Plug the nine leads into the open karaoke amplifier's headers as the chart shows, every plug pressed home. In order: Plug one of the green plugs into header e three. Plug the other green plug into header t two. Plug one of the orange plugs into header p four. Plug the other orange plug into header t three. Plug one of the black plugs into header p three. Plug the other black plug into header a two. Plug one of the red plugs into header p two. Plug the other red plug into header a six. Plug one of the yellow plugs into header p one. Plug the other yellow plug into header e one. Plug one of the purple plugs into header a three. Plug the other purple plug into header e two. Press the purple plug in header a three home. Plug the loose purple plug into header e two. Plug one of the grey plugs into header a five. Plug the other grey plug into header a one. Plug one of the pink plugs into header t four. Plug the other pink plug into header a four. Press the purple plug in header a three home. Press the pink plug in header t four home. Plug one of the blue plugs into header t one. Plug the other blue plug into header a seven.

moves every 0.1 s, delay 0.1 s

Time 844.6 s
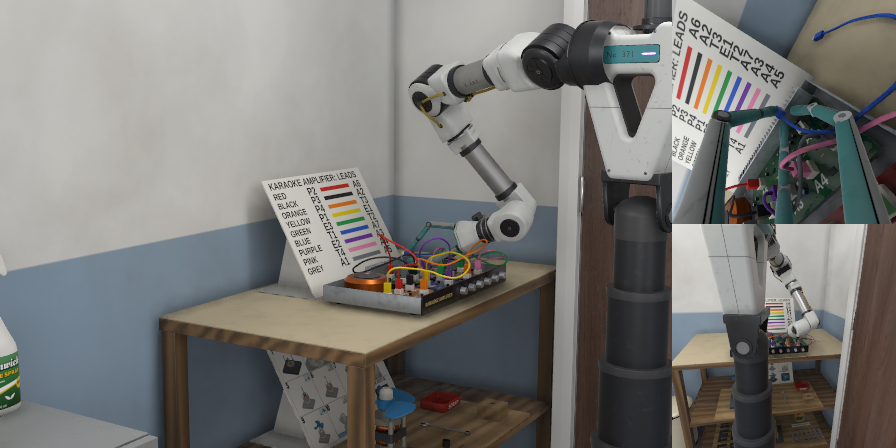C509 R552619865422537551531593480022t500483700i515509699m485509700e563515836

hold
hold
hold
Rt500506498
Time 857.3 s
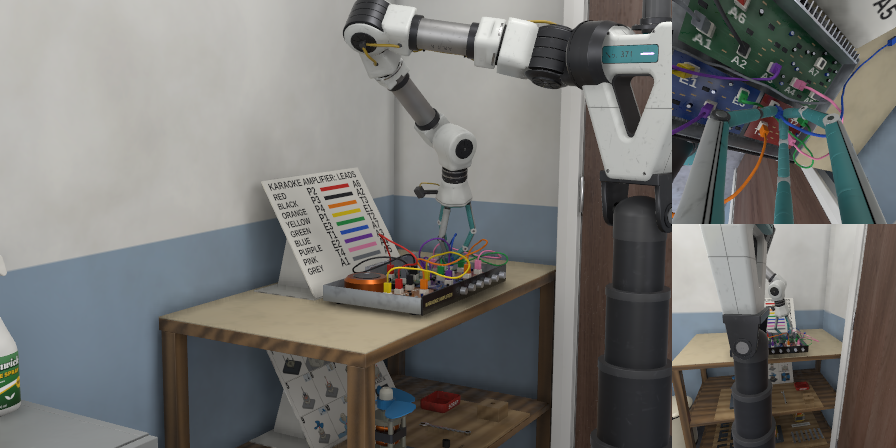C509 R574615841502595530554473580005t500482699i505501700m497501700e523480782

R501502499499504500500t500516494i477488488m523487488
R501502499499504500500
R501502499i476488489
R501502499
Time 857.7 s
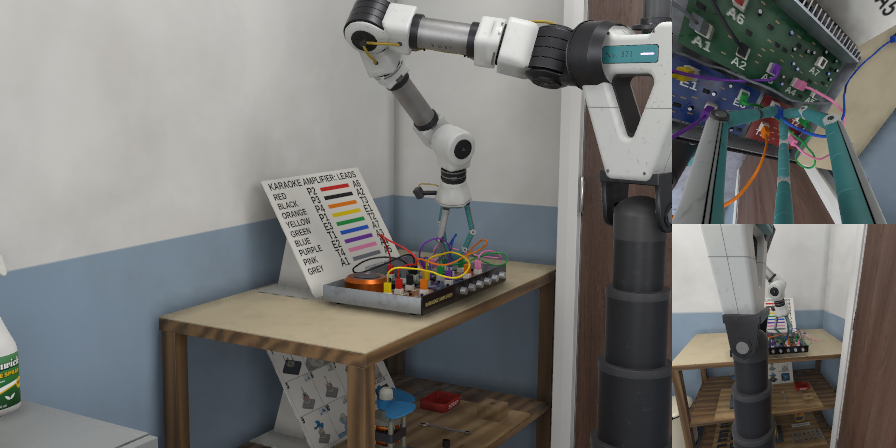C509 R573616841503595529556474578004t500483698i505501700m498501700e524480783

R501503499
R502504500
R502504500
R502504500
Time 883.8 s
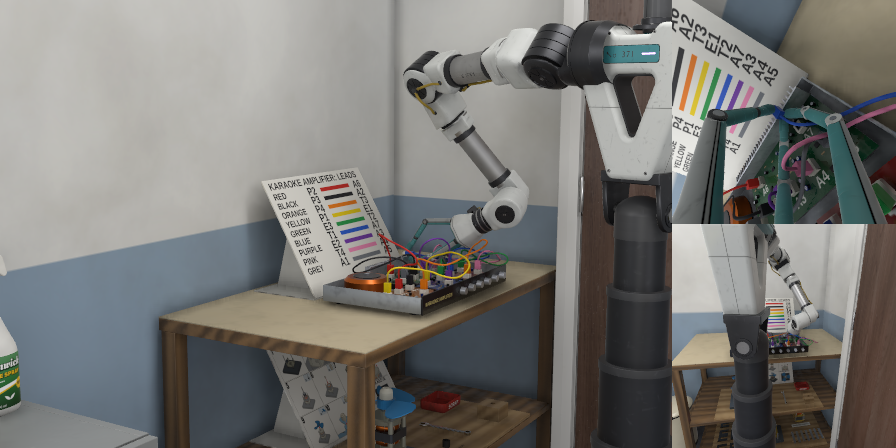C509 R552620865427549548540587473011t500478700i506503700m495503700e559507835

Ri494497499m505497500
Ri493496499m506497500
Rt500505499i492496497m506497498
Rt500510497i487493494m511494494
hold
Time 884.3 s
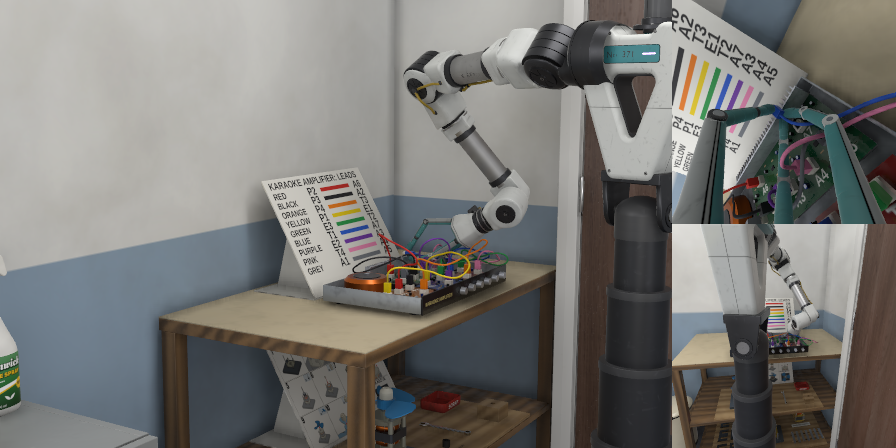C509 R553620865427549548540587473009t500478700i505502701m496502701e559507835

R498498500
R498496500t500509498
R498494500m511495496
R498492500
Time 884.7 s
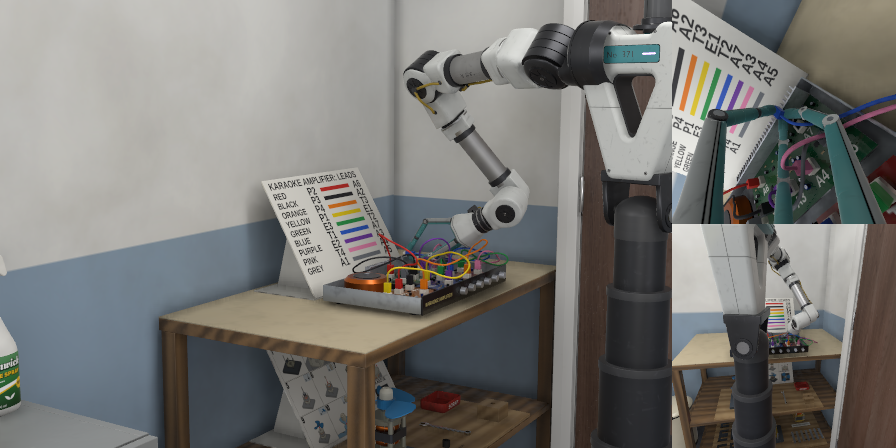C509 R552620865427549548540587473007t500480699i504502700m496501700e559507835

R499489500
R499486499i488494495m512494495
R499483499t500507498i486493494m513493494
R501482498t500509497i485492493m515493493
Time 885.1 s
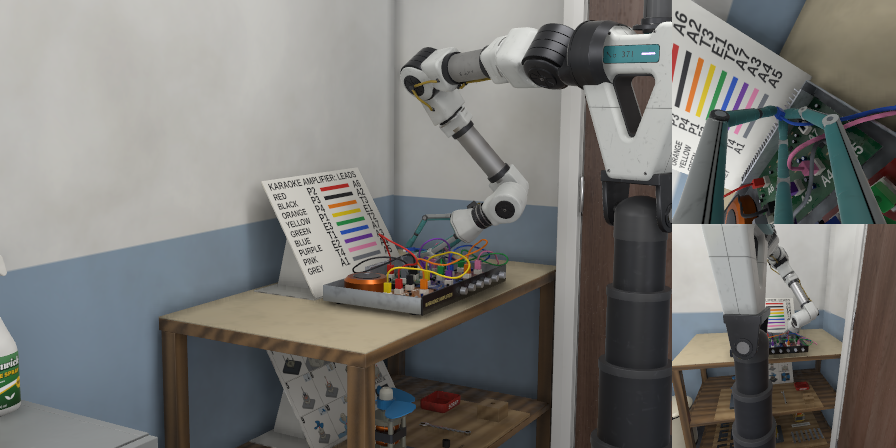C509 R552617865427549548540587473006t500482699i504502700m496501700e558505834

R501484499
R501489498
hold
hold
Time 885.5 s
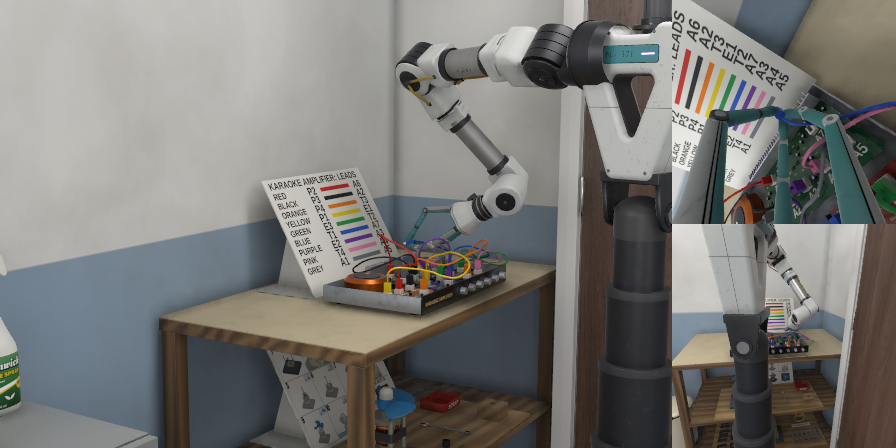C509 R552612865427549548540587473005t500482699i504501700m496501700e555502832

hold
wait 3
R501492499502499496500t500510497i484492493m516492493
R501486500503498490500i483491492
R501480500505496482500
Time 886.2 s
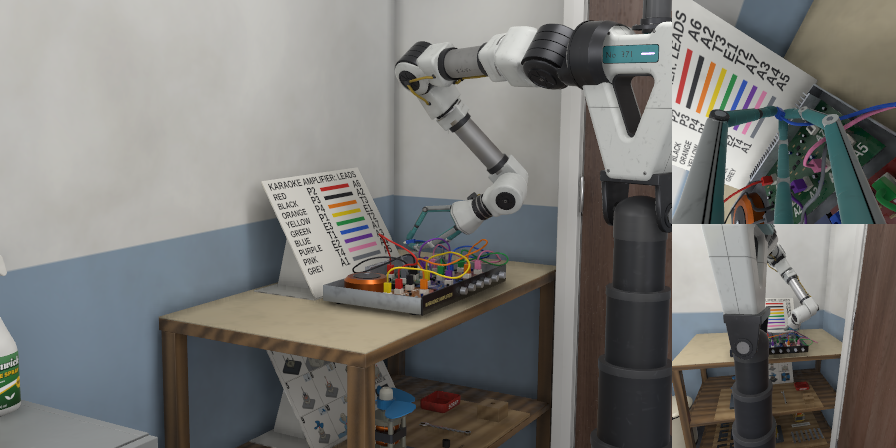C509 R552612865428550548542587474005t500482699i504501700m496501700e554502832

R501480500506494475500
R501481499508490470500
R501484499509488467500
R501486499509485466500
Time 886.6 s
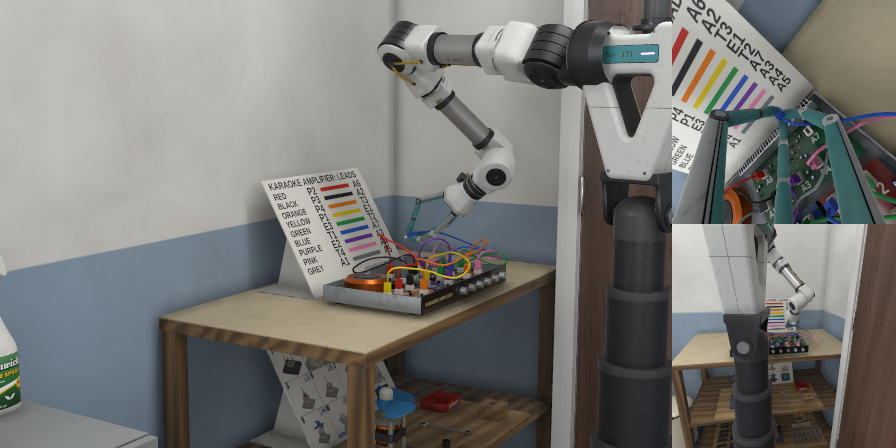C509 R553607865440565547566574483005t500482699i504501700m496501700e544491822

R500488498509483466500
R500489498508481466500
R500491498507479467500e474485446
R499492499506478468500e479490451
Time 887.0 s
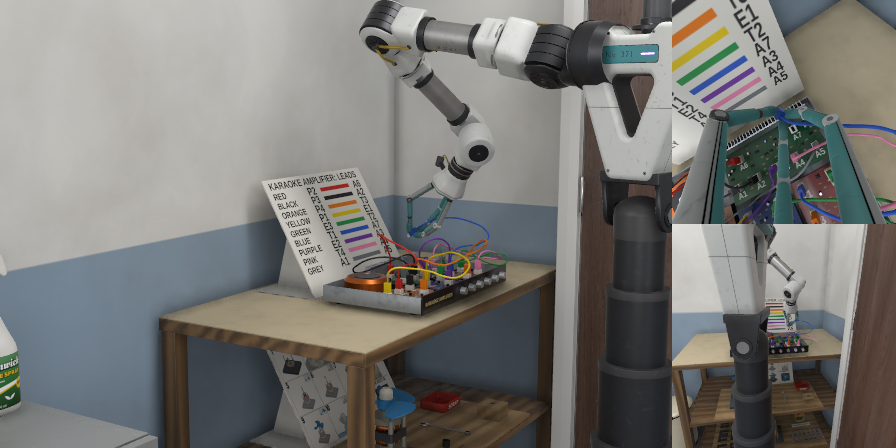C509 R554604864458580544590544504005t500482699i504501700m496501700e533480805

R499493499506477469500e482495454
R500494500505476470500
R500495500504474471500
R501496500503473472500
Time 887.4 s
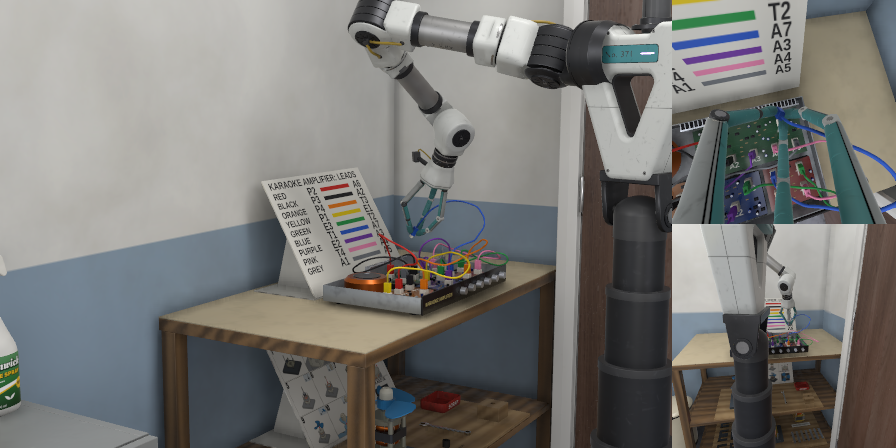C509 R555603864477589540595511531005t500482699i504501700m496501700e526478789

R501497500502472473500
R501499500501471475500
R501500500500470477500
R502501501500472479500
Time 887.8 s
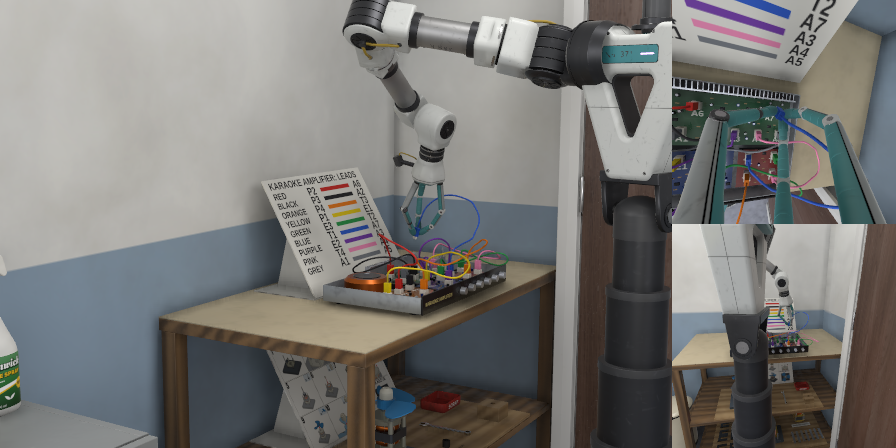C509 R556603864492593536579484559005t500482699i504501700m496501700e523479780

R502502500499476482500
R502504500499482487500
R502506500499488491500
R502505500
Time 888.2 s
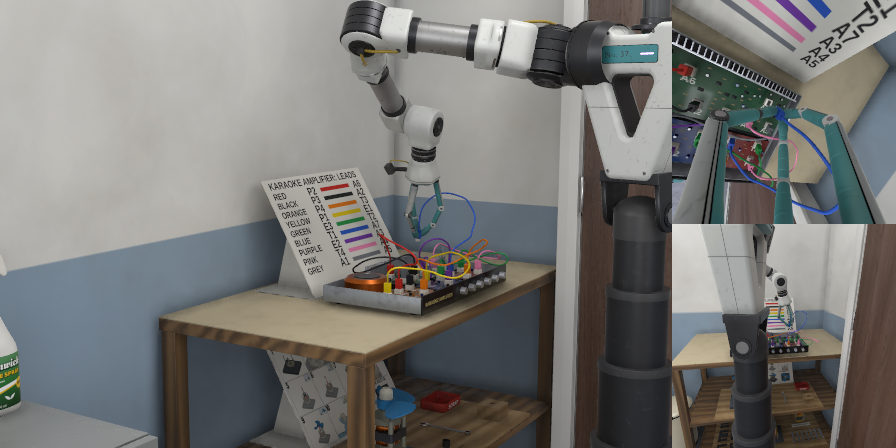C509 R556604864500594534556472578005t500482699i504501700m496501700e521482775

R503503500500497498500
hold
hold
hold
